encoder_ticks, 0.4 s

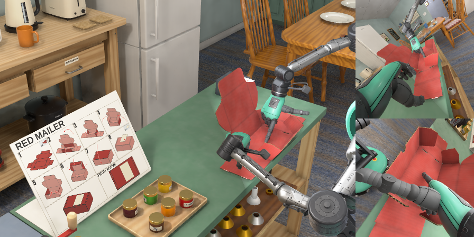R joints 106 35 -115 96 103 -56 -32, 473 -93 837, -2 -37 -93, 5 93 -37, 75, tips 122 2 32, 28 149 90, 6 34 82, -9 30 78, -19 32 72. L joints 6 60 2 107 113 -68 -65, 437 255 902, 12 -36 -92, -29 88 -38, 63, tips 15 -9 125, 21 -87 126, 4 -88 125, -12 -86 122, -27 -86 110. Torso joints 233. Base. Camera -159 1433 1805, 51 -70 -50, -80 -60 1
3249,2444,741,3139,3221,1412,1685,75,122,2,32,28,149,90,6,34,82,-9,30,78,-19,32,72,2122,2731,2073,3265,3337,1274,1311,63,15,-9,125,21,-87,126,4,-88,125,-12,-86,122,-27,-86,110,233,0,0,2048

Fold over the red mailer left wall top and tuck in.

3252,2411,722,3123,3201,1390,1712,71,122,1,32,25,141,101,6,34,82,-10,30,78,-18,32,73,2116,2672,2083,3228,3371,1283,1261,44,16,-26,123,21,-78,124,4,-80,124,-12,-83,122,-28,-86,109,232,0,0,2048
